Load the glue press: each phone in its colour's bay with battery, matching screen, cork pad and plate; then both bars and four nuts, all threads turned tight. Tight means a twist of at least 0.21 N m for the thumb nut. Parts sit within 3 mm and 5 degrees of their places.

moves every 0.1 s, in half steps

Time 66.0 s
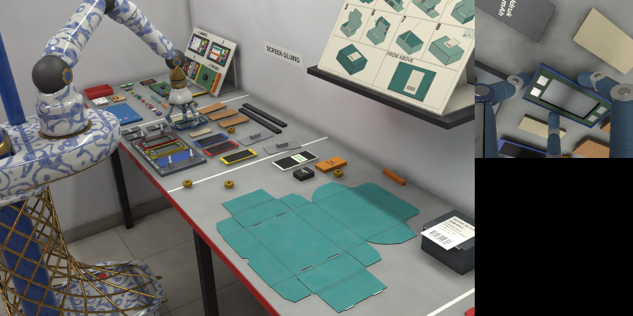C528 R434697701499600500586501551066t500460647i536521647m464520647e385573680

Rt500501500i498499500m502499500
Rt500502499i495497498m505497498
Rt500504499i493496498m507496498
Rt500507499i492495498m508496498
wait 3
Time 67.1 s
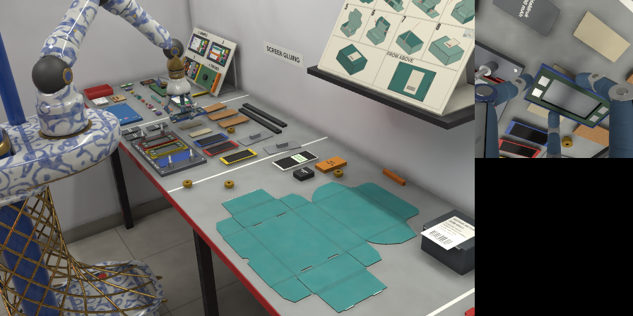C528 R434687699500600500586500551063t500461647i535520647m465520646e382566677

R493446428
R490476406498500501500
R490494395
R491498393
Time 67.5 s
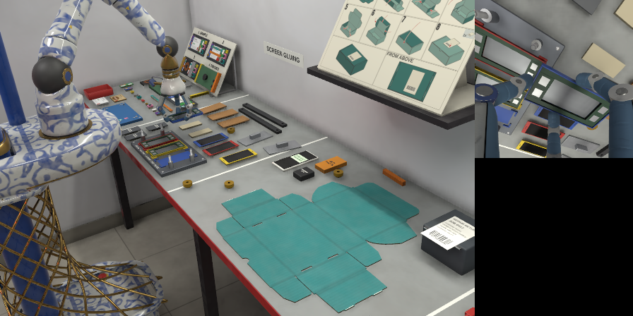C528 R432679677499600500586500551063t500461647i535521647m465520646e382554667

R491500393
R491500393
R489500391
R489500393e526478454
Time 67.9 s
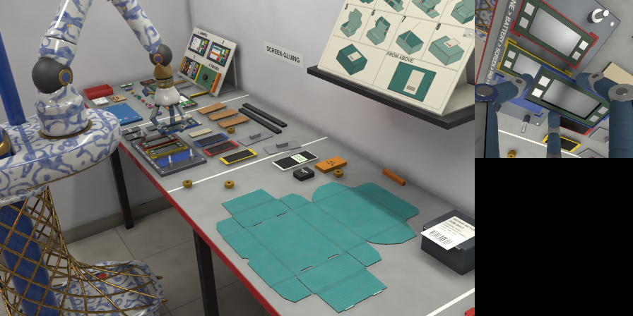C528 R430679653500600500586500551063t500461647i535521647m465520646e388547655

R490502395
R490506395
R492528407
R494550425
